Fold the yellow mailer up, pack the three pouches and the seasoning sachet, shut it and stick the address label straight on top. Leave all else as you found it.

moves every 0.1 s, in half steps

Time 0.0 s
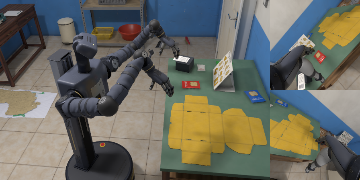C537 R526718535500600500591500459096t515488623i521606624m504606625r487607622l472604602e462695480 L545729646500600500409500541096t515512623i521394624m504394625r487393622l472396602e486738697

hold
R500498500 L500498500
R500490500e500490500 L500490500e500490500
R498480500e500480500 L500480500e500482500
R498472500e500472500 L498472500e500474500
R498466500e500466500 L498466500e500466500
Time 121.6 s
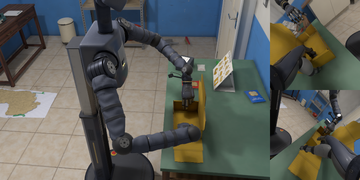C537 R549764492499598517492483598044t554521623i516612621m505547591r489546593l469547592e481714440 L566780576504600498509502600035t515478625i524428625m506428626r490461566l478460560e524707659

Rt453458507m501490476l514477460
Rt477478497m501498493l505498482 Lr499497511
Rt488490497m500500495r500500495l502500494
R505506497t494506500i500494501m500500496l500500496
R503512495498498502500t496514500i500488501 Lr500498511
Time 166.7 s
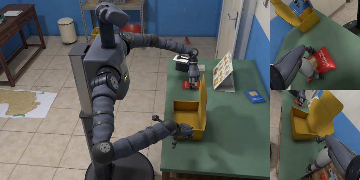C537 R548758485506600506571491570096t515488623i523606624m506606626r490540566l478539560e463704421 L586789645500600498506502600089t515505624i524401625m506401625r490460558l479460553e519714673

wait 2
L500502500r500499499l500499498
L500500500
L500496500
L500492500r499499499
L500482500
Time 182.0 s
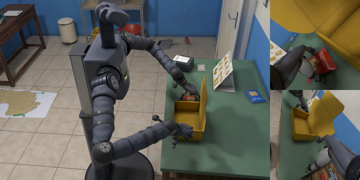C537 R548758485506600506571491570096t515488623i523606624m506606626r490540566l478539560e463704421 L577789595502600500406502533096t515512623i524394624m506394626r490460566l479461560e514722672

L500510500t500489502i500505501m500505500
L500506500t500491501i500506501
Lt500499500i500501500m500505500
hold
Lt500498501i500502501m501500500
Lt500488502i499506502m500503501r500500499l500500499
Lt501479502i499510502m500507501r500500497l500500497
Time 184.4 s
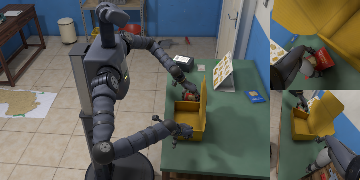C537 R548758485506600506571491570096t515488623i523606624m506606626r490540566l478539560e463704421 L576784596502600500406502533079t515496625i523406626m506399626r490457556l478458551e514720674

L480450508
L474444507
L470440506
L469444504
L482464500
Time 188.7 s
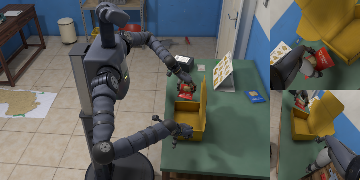C537 R548758485506600506571492570096t515488623i523606624m506606626r490540566l478539560e463704421 L568766596502600499405502531079t514496626i523406627m506399626r490457556l478458551e512713679

L478460438499484494500e543530458
L482472431499484494500
L487486426499484496500
L489494426499484496500
L491498425499488496500
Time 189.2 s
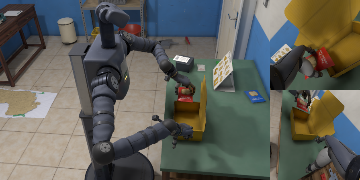C537 R548758485506600506571492570096t515488623i523606624m506606626r490540566l478539560e463704421 L563759577507600499402507517079t514496626i524406627m506399626r490457556l478458551e524724662

L493500425500492498500
L496504423500496498500e536526418
L497506424e530520423
L501510427e524520425
L501518429e517520428
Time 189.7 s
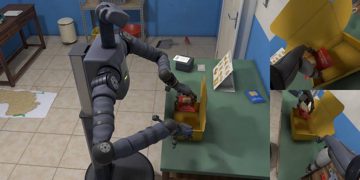C537 R548759484506600506571492570096t515488623i523606624m506606626r490540566l478539560e463704421 L562761557509600499401509513079t514496626i524406627m506399626r490457556l478458551e533732640

L503530437500500502500e509518438
L503546447501500506500e500518451
L505560464501500506500e492518470
L506568479499500506500e487520485
L506572491499500506500e485520495
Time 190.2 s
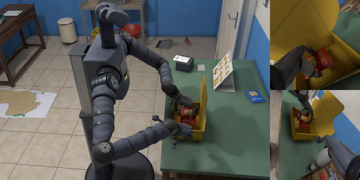C537 R548758484506600506571491570096t515488623i523606624m506606626r490540566l478539560e463704421 L564775544504600500401504513079t514496626i524406627m506399626r490457556l478458551e532737628

L507570497499500504500e484518499
L504550501500500502500
L502528500
L500518500
L500516500t501486500i500505501m500509500
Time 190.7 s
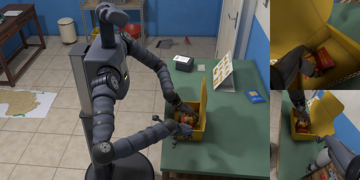C537 R548758484506600506571491570096t515488623i523606624m506606626r490540566l478539560e463704421 L565787544502600500401502513079t514496626i524406626m506399626r490457556l478458551e529740628

L500510502t500495500i500502500m500503500
Lt500501500i500499500m500499500
Lt500502500i500498500m500498500
Lt500503501i500498501m500498500
Lt500504501i500500501
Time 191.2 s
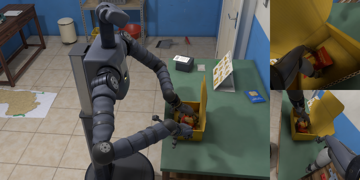C537 R548758484506600506571491570096t515488623i523606624m506606626r490540566l478539560e463704421 L565788544502600499401502513085t514499626i524402626m506397626r490457556l478458551e529741628

Lt501509499i500495499m500498500r500502504l500501504
Lt501509498i500493498m500499499r500501503l500501503
Lt501507498i500492497r500502506l501502505
Lt500504499i500495498r500501504l501501502
Li500498499r500500504l500500502
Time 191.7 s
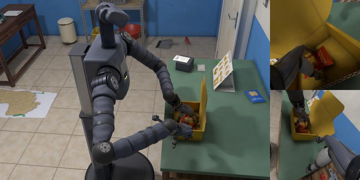C537 R548758485506600506571491570096t515488623i523606624m506606626r490540566l478539560e463704421 L565788544502600500401502513096t515509624i523396625m506395625r490459562l478460556e529741628

L500500500i500499500r500500502l500500502
Lt500501500m501500500r500500502
Li500498499r500500502
Li500499500r500500502l500500502
Lr500501501
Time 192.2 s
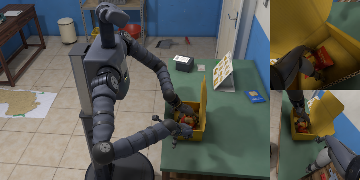C537 R548758485506600506571491570096t515488623i523606624m506606626r490540566l478539560e463704421 L565788544502600500401502513096t515511623i524395624m507395625r490459565l478461558e529741628

Li500501500r500501501l501500501
Ll501500501
hold
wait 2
Lm499500500
hold
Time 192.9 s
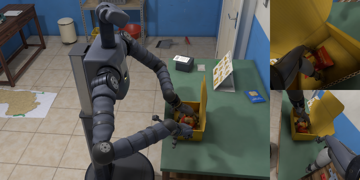C537 R548758485506600506571491570096t515488623i523606624m506606626r490540566l478539560e463704421 L565788544502600500401502513096t515511623i523396624m507395625r490460566l479461560e529741628

hold
hold
hold
hold
Lm500500501
hold
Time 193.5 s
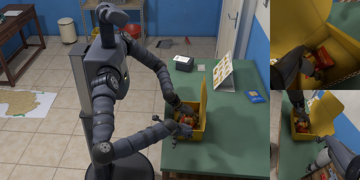C537 R548758485506600506571491570096t515488623i523606624m506606626r490540566l478539560e463704421 L565788544502600500401502513096t515511623i523396624m506395625r490460566l479461560e529741628

hold
Lm501500500
hold
hold
hold
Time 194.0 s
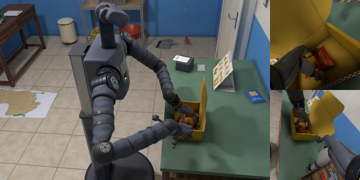C537 R548758485506600506571491570096t515488623i523606624m506606626r490540566l478539560e463704421 L565788544502600500401502513096t515511623i523396624m507395626r490460566l479461560e529741628

hold
hold
hold
Lm500500499
hold
hold
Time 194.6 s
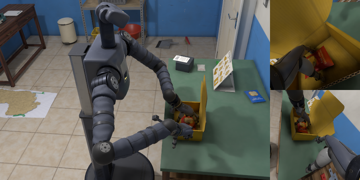C537 R548758485506600506571491570096t515488623i523606624m506606626r490540566l478539560e463704421 L565788544502600500401502513096t515511623i523396624m507395625r490460566l479461560e529741628

L498456500500500498500m499500500
L494410501499500496500e522476501
L491392504499500494500e528468502
L487398514501502496500e525470505
L486416538500512498500e514470540
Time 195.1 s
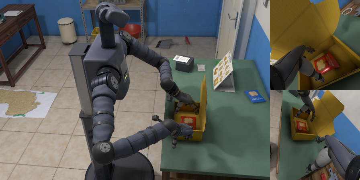C537 R548758484506600506571491570096t515488623i523606624m506606626r490540566l478539560e463704421 L562765546506600499401506514096t515511623i523396624m506395625r490460566l479461560e534735629

L484438568500522500500e500466580
L483460590502528500500e483462613
L483476603502530502500e465454628
L482484605501530504500e451444635
L483484603501532504500
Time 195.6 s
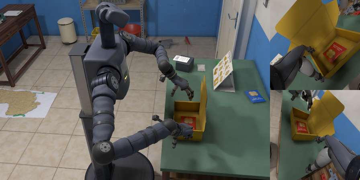C537 R548758485506600506571491570096t515488623i523606624m506606626r490540566l478539560e463704421 L558757571504600499408505540096t515511623i523396624m506395625r490460566l479461560e527724658

L485484603501532504500
L485484603501532504500
L482484605501532504500
L482486605501530504500
L485486603502530502500
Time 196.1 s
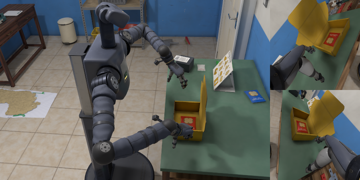C537 R548758485506600506571491570096t515488623i523606624m506606626r490540566l478539560e463704421 L553752599501600500424501565096t515511623i523396624m506395625r490460566l479461560e504700687

L486486595502528502500
L492490560502518502500
L498496520
L502500502
hold
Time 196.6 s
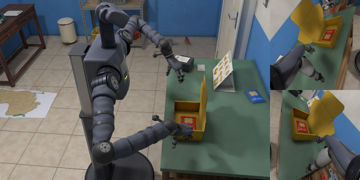C537 R548758484506600506571491570096t515488623i523606624m506606626r490540566l478539560e463704421 L551751610500600500432500573096t515511623i523396624m506395625r490460566l479461560e491688693

hold
B500500499
B500500494
B500500487
B500500479
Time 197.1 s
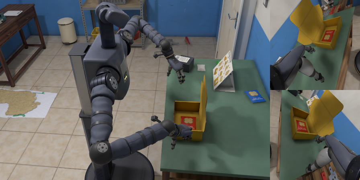C537 R546758482506600506573492568096t515488623i523606624m506606626r490540566l478539560e460704421 L553751607500600500434500575096t515511623i523396624m506395625r490460566l479461560e493688692

L500500498 B500500472
R498500498 B500500465
B500500460
L500500498 B500500454
B500500448
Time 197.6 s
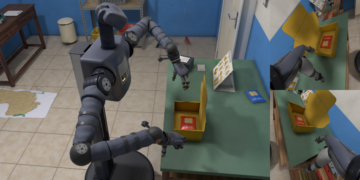C537 R533758468507600505582491556096t515488623i523606624m506606626r490540566l478539560e441704421 L559751591500600500446500584096t515511623i523396624m506395625r490460566l479461560e511688685

B500500442
R498500498 B500500438
B500500433
B500500429
B500500426
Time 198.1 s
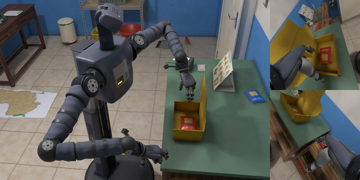C537 R508758450508600503594491534096t515488623i523606624m506606626r490540566l478539560e408704426 L563751563500600500468500595096t515511623i523396624m506395625r490460566l479461560e540688666

B500500423
B500500420
B500500417
B500500416
R498500502 B500500416
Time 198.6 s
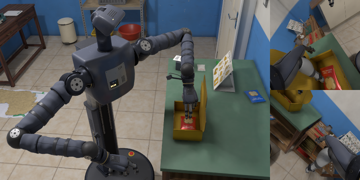C537 R472758437509600501600491504096t515488623i523606624m506606626r490540566l478539560e370704445 L559751527500600500499500600096t515511623i523396624m506395625r490460566l479461560e568688633

B500500416
B500500415
B500500416
B500500418
B500500420
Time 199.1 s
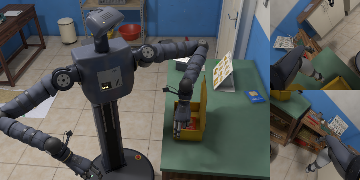C537 R433758435508600498596491473096t515488623i523606624m506606626r490540566l478539560e338704475 L543751494500600500530500595096t515511623i523396624m506395625r490460566l479461560e585688592

B500500423
B500500426
B500500430
B500500434
B500500439
